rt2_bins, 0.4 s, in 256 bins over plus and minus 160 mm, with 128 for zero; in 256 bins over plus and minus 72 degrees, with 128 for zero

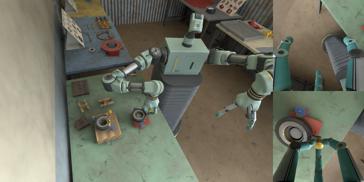R 347 -255 80, 1 0 -100, -9 100 0, 18, tips 0 -16 146, 15 9 146, -15 9 145. L 542 109 332, 0 0 -100, 0 -100 0, 142, tips 0 82 147, 71 -41 147, -71 -41 147. Base. Camera 899 -445 928, -65 10 -75, 7 99 7

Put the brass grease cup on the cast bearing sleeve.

0 128 128 128 128 128 109 226 128 128 128 128 128 128 127 127 128 128 128 128 128 128 128 0 128 128 128 128 128 128 128 128 128 128 128 128
